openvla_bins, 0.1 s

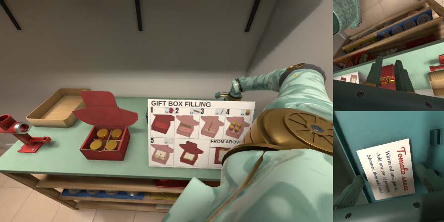R 361 28 793, 0 74 68, 3 -68 74, 100. L -508 235 252, 25 48 84, -75 -46 48, 24. Base. Head -48 42. Camera 580, 0 -74 -67

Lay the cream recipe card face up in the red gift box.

128 128 129 128 128 128 189 128 128 128 128 128 128 56 128 128 128 128 128
